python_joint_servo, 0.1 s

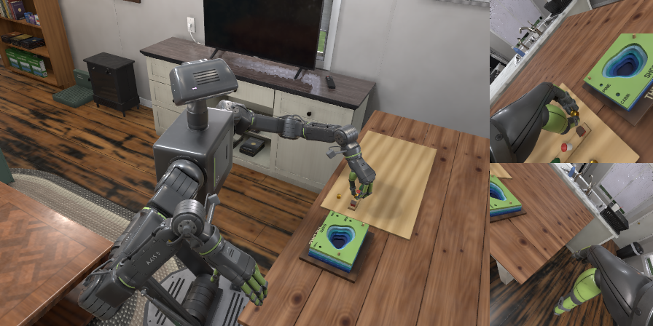R joints -32 68 80 133 90 -101 22, 302 -420 1085, -1 -1 -100, 100 0 -1, 96, tips 15 -12 123, 21 106 124, 4 106 125, -13 107 122, -28 104 102. L joints 59 41 -46 96 63 -75 7, 580 180 945, 0 0 -100, -83 56 0, 7, tips 15 -35 124, 24 -57 125, 6 -57 126, -10 -41 57, -21 -40 52. Torso joints 398. Base. Camera 447 -947 1829, -20 79 -58, 96 27 2
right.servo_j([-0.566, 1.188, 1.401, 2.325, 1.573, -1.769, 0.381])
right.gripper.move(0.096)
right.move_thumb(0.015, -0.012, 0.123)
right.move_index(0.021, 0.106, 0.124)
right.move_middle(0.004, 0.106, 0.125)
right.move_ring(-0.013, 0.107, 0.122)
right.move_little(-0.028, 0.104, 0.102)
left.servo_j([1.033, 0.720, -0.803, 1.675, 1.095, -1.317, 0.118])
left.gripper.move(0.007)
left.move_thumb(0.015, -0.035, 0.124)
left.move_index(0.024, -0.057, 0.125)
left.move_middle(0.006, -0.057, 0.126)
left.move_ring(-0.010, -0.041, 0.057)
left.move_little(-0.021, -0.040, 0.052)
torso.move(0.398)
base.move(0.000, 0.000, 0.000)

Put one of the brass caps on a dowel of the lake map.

right.servo_j([-0.565, 1.186, 1.402, 2.325, 1.575, -1.770, 0.380])
left.servo_j([1.080, 0.567, -0.866, 1.631, 0.942, -1.349, 0.292])
left.gripper.move(0.000)
left.move_thumb(0.016, -0.046, 0.121)
left.move_index(0.023, -0.053, 0.124)
left.move_middle(0.006, -0.052, 0.124)
